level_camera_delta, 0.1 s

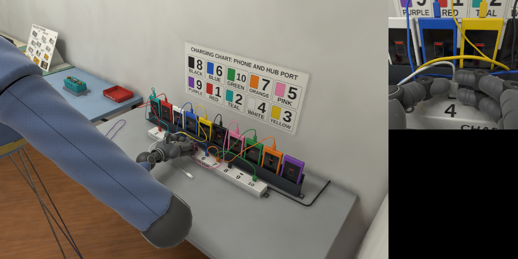R -28 749 1068, 58 17 79, 80 5 -60, 6, tips 0 -15 159, 15 10 161, -15 15 161. Base. Camera 1661, 0 54 84, 100 -1 0

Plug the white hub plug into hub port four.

R500506500500500500494t500521485i500482488m500480488 B500500500
